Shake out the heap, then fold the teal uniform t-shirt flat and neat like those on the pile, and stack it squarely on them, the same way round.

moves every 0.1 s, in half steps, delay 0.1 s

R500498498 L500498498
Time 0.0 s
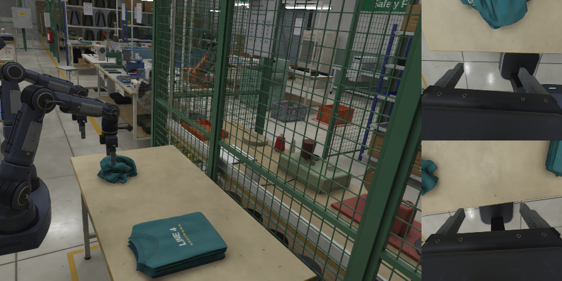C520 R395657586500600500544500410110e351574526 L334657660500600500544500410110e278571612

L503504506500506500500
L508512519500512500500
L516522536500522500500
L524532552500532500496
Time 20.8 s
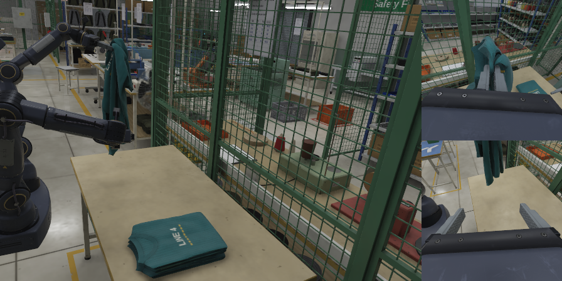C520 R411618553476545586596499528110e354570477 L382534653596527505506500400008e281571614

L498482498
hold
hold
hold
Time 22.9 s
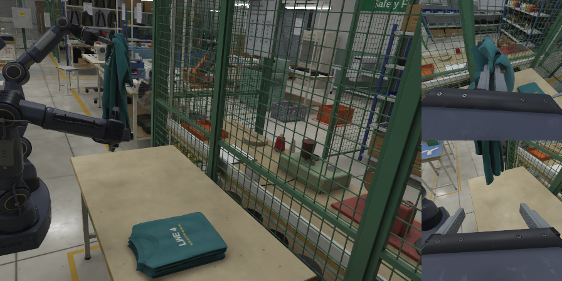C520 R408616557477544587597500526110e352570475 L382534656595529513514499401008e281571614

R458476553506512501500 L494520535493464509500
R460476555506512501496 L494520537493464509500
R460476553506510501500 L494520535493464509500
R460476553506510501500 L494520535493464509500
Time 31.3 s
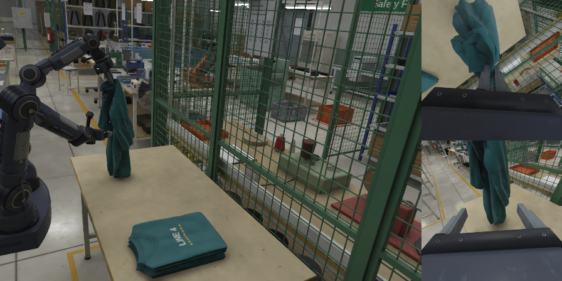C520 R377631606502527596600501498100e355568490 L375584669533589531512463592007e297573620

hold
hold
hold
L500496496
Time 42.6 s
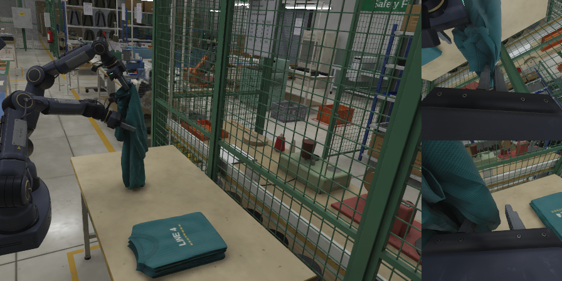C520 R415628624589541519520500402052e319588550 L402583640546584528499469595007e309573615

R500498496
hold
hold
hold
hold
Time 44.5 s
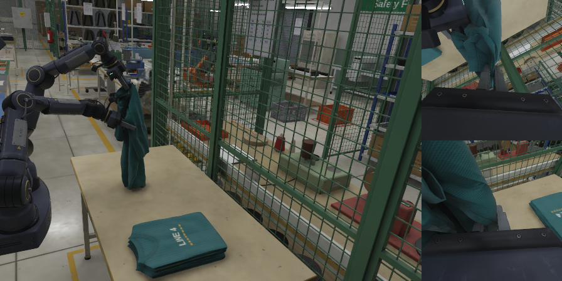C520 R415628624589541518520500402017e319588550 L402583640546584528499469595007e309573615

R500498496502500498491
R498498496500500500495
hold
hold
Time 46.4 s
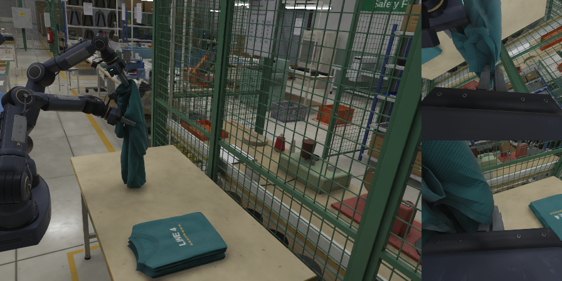C520 R415621624589541518520500402003e319580549 L402576640546584528499469595007e310566615

R500468498e500464504 L500468496e496460500
R500482498e501480506 L500482496e496474502
hold
hold
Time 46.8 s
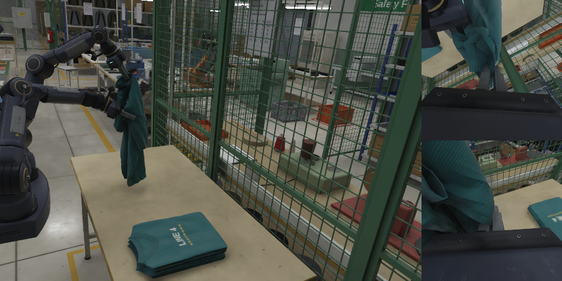C520 R415616624589541518520500402003e319575550 L402571640545584528499469595007e309561615

hold
hold
hold
L498498496
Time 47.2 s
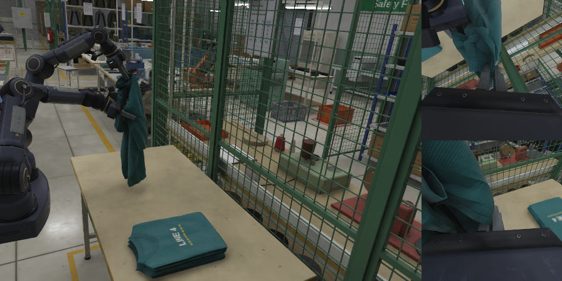C520 R415616624589541518520500402003e319575550 L403571640546584528499469595007e309561615

R500498496
R503496488496496500500
R506492477490490499500
R510486465484484498500
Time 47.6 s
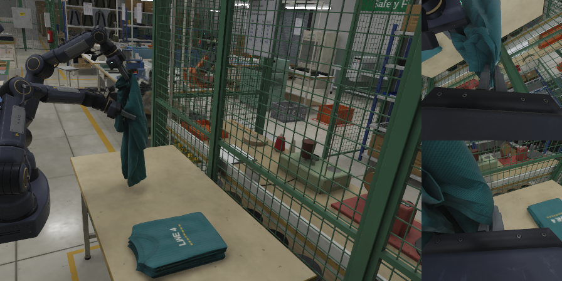C520 R415615622589541520524496403003e319573547 L402571640546584528499469595007e309561615

R513480454478480498500
R515478452476478499500
R515478454475476497500
R515476456473476497500
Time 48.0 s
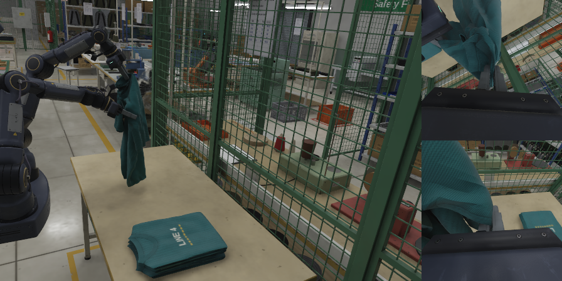C520 R419611613585544527539479411003e323564536 L402571640546584528499469595007e309561615

R511474458473476497500
R510474463475478497500
R508472467475478497500
R507470469473476495500
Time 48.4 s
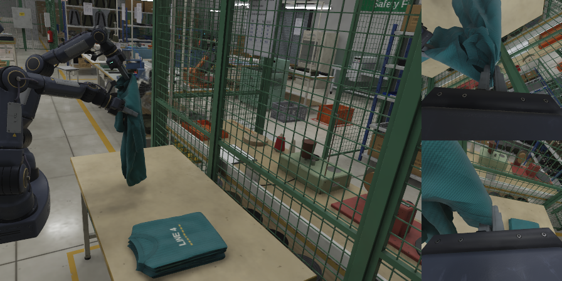C520 R421605605581548533554461425003e330558523 L402571640546584528499469595007e309561615

R507470471475476493500
R507468473477476491500
R505466475477478491500
R503462475477476489500
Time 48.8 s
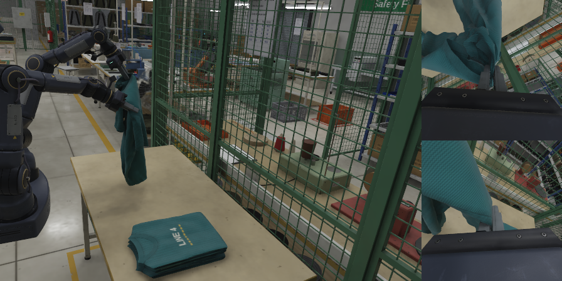C520 R423598599578550538563445445003e337555511 L402571640546584528499469595007e309561615

R504462477477476489500
R504462479477476489500
R504458479477476489500
R502458480477476489500
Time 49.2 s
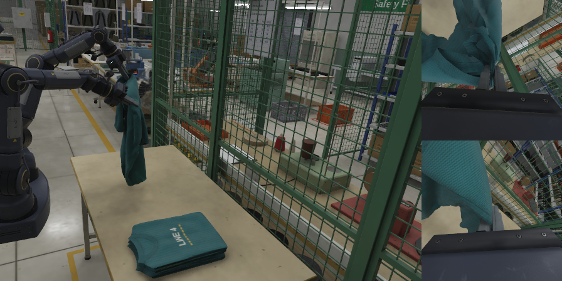C520 R424590595574551543566432468003e342553502 L403571640546584528499469595007e309561615

R500458484479476490500
R501460488479478490500
R499460490479480490500
R497468492485484492500
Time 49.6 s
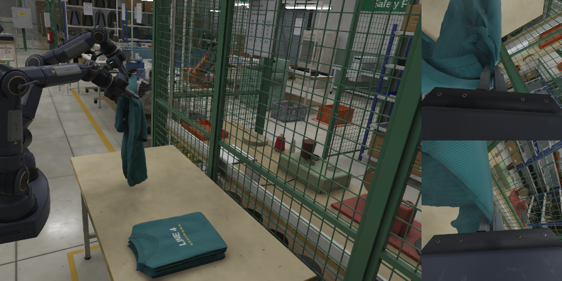C520 R424581593571554546564424491003e345554497 L403571640546584528499469595007e309561615

R497476494489488493500
R498486496
hold
hold
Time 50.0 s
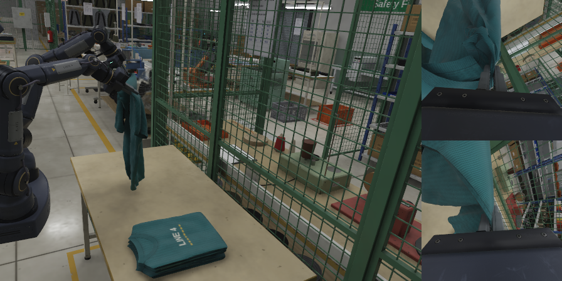C520 R424578592570554547562422498003e346554496 L403571640546584528499469595007e309561615

hold
hold
hold
hold
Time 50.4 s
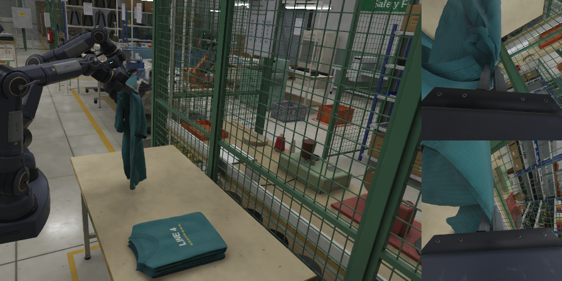C520 R424578592570554547562422498003e346554496 L403571640546584528499469595007e309561615

hold
hold
hold
hold
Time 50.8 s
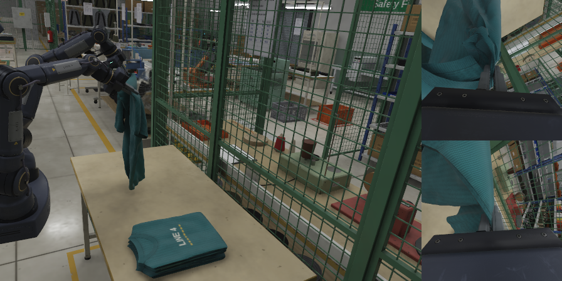C520 R424578592570554547562422498003e346554496 L403571640546584528499469595007e309561615

hold
hold
hold
hold
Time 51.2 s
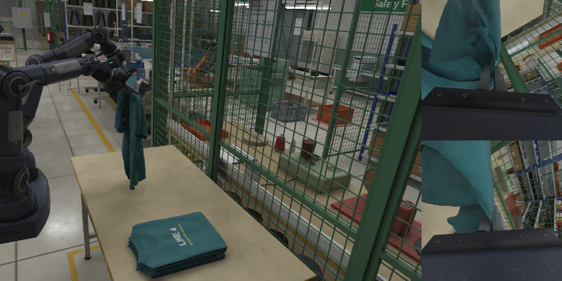C520 R424578592570554547562422498003e346554496 L403571640546584528499469595007e309561615

hold
hold
hold
hold
hold
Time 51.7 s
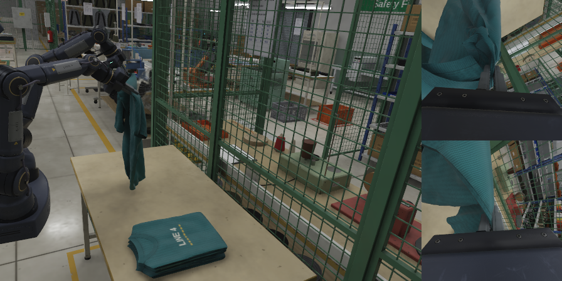C520 R424578592570554547562422498003e346554496 L403571640546584528499469595007e309561615

hold
hold
L498498498500500500537
hold
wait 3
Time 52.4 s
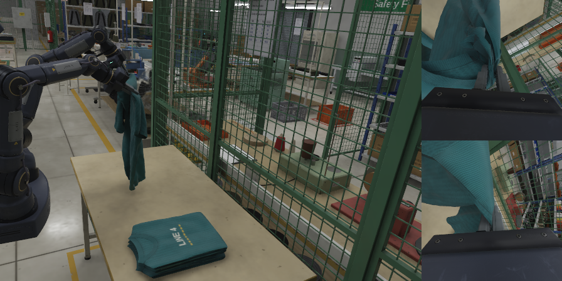C520 R424578592570554547562422498003e346554496 L402571640546584528500469595030e309561615

hold
hold
hold
R498496498500498500500 L498498498500500500504
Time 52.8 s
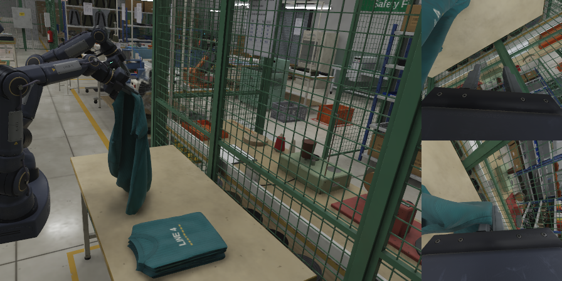C520 R424578592570554547562422498003e346554496 L403571640546584528499469595044e309561615

R498484498498496496500 L491496507502506504500
R496468500495492492500 L482494516507512507511
R494448503492488487500 L471492527511520513500
R494432503490486481500 L462490536516526514507
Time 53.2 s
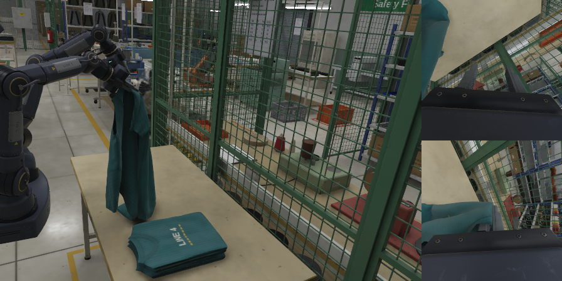C520 R424572593570552549558418504003e346554495 L399570644543586528510464593055e308561616

R492428503490484479500 L460492541516528516500
R492430505490482481500 L460492539516528518508
R494436503490482481500 L463494532516528518500
R494442503490484481500 L465496528516528516507
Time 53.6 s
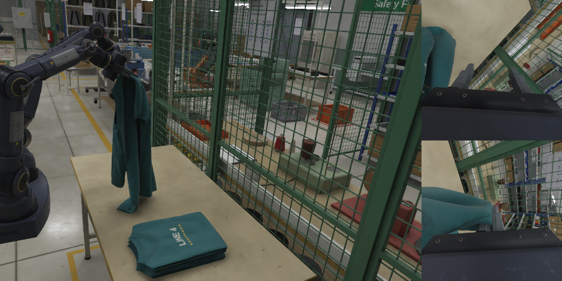C520 R423557594570546554544412518003e347554496 L391568652539587530535456583070e306561618

R492446503490484481500 L466498524516528516500
R494452503490484481500 L468498520516528516500
R494456503494488485500 L472500515516532514500
R494460503497492488500 L473502509513534511500
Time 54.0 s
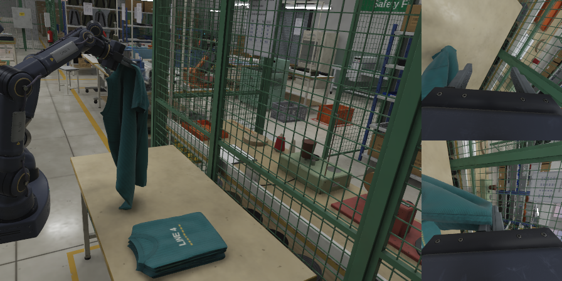C520 R422547595570541559530409529003e348554497 L385568658536588532557452567077e302561619

R492462503499494490500 L473506507511534511500
R492466501499496492500 L472508505511534509500
R494468501499498494500 L474514503509534509500
R494468501501496492500 L472516503509534509500
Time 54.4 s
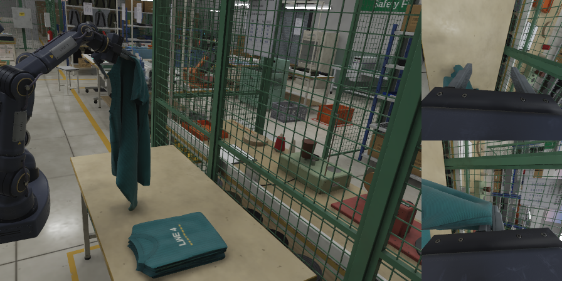C520 R421539596570538561523408531003e349554499 L379571659537588530576453545077e294560619

R494470501501496492500 L472520503511534509500
R494470501499496492500 L472522499511534509500
R492472501499498492500 L472524499509534509500
R494474501499498492500 L472526499509534509500
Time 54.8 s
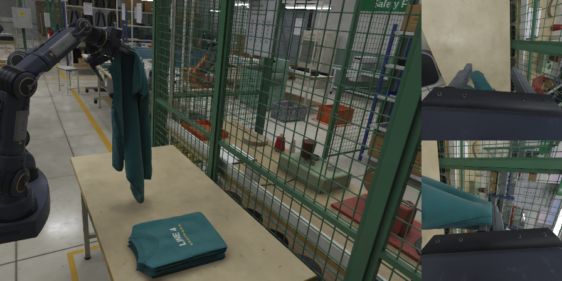C520 R420533597570534562517407532003e349554501 L373576660539588527587455520077e286559617

R494474503499496492500 L472528497511536509500
R494478501499496494500 L475526495511532509500
R494486499502498496500 L483516496507520505500
R498492496
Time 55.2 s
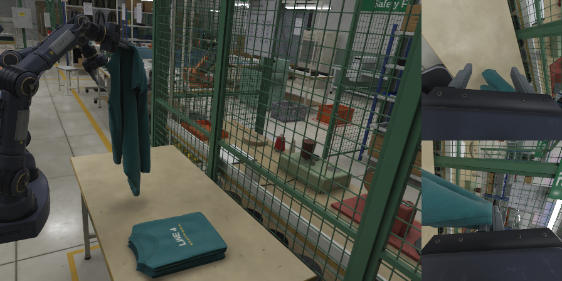C520 R419529598570532564512406533003e349555502 L369582660540588524592460496077e280558613

hold
R500498496
hold
hold
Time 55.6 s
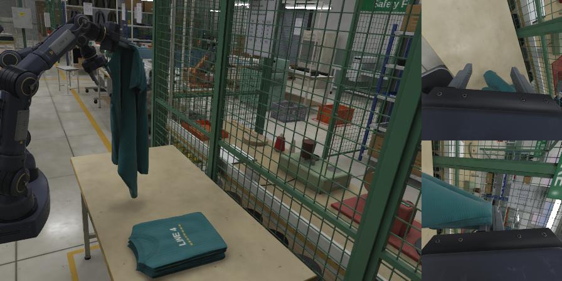C520 R419529598570531564512406533003e349555502 L369582660540589524592460496077e280558613

R496490498500498496500 L489510495505516506500
R494482501499496494500 L479524494509530509500
R492480501499496492500 L475528495509534509500
R492482501499496492500 L477526492509534509500
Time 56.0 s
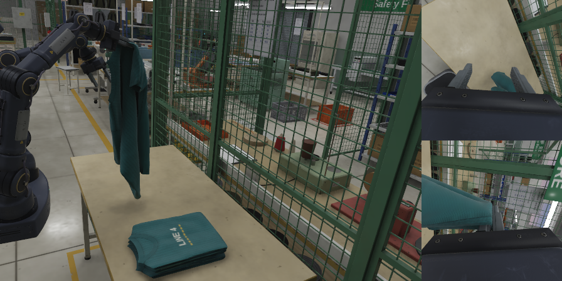C520 R418526599570529565508406534003e349555503 L365586660539589521591465477077e277558611

R494484499499496492500 L481526490511534507500
R496486498499498492500 L481526488513534507500
R496486498499498494500 L485522488512534501500
R496488500 L487518487513534494500
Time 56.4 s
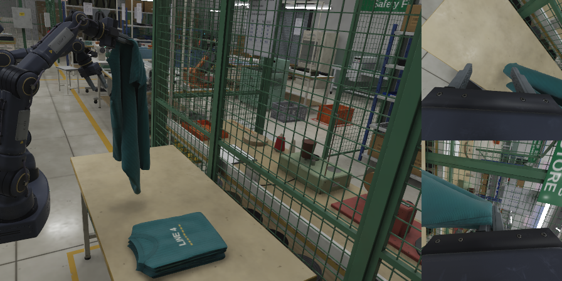C520 R417524599570527566503406535003e349555504 L362592658541589519583472452077e272557607

R496488498500500498500 L488520485513534491500
R494488499500500496500 L490520481513532491500
R496488498500498496500 L492520479515532490500
R496490498500498496500 L495518476515532490497
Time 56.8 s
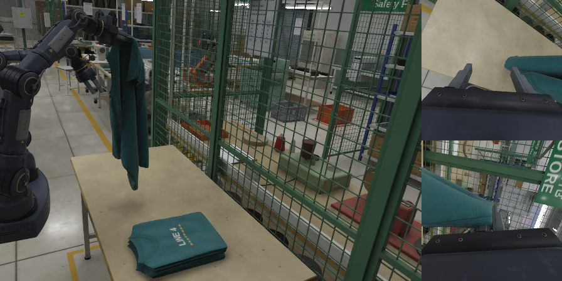C520 R417521600570526566501407536003e349555505 L360597655552584516565473430077e266558601

R496490498500500496500 L495520474513534491500
R494488499500500496500 L495520472513534491500
R496490498 L497520470515534490500
R496490498500498496500 L498520468515534490500
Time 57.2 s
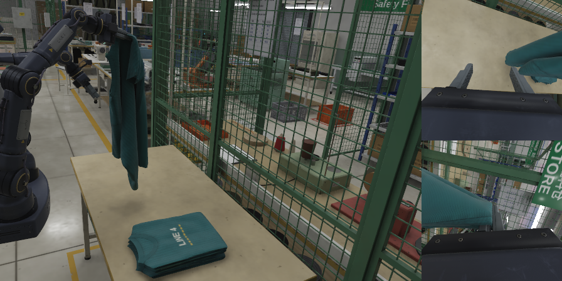C520 R416520600570525566499407536003e349555507 L359602650562578510543477413074e260559597

R496490498 L498520466513534491500
R496492496500500496500 L500520464513532491500
R496492496500500496500 L500522462515532490500
R498492496500500496500 L502522462515534492500
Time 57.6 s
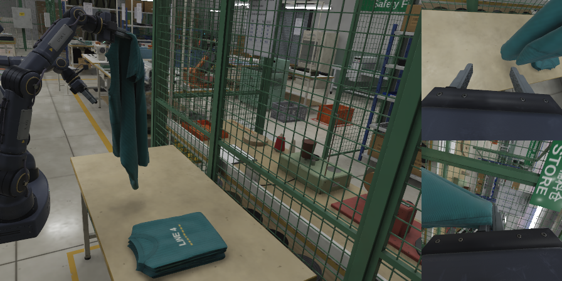C520 R416518601571524567496407537003e349555507 L359607642569572501518485403074e255560596

R498494498 L504520459513534492500
R498496500500498496500 L503520457513532491500
R496496498 L504520459513530491500
R496496496500500498500 L504518463511528493497e494504503
